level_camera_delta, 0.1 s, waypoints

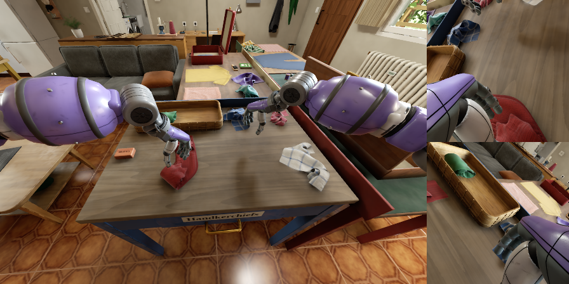R 155 359 444, 0 100 0, -50 0 87, 52, tips 15 13 124, 21 80 125, 4 81 125, -13 81 121. L -122 377 294, -19 95 -23, -60 -30 -74, 47, tips 15 -15 124, 21 -77 126, 4 -78 125, -13 -79 122. Base. Head -5 45. Camera 1267, 0 71 71, 100 0 0

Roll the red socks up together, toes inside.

R500500500500500500501t500499500i500500500r500500501 L490498488518500485501t500500500r500500500 B500500500 E500501
